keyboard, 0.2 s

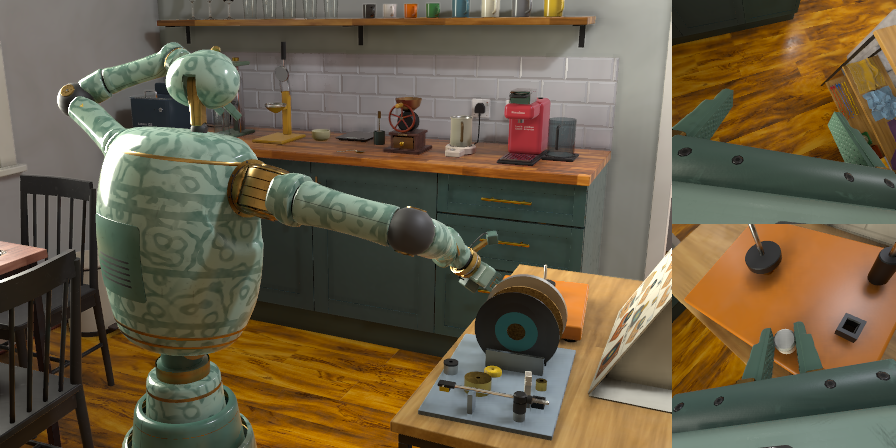R 387 655 1683, 72 64 28, 36 0 -93, 24. L -309 282 2141, 58 73 36, 52 1 -85, 110. Base. Camera 724, 0 28 96, 100 1 0

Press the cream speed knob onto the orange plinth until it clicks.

R> f5 x24
